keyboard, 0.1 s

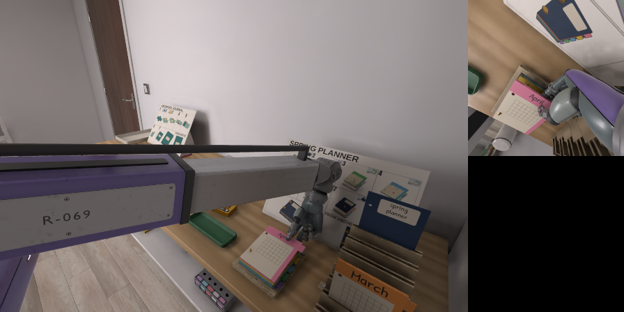R 167 465 487, -66 42 -62, 31 91 28, 10, tips 14 35 121, 23 60 122, 5 59 122, -8 29 64, -17 31 56. Base. Camera 517, 0 38 92, 100 -1 0

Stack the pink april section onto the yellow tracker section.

> d3 r1 w1 i1 l1 z5
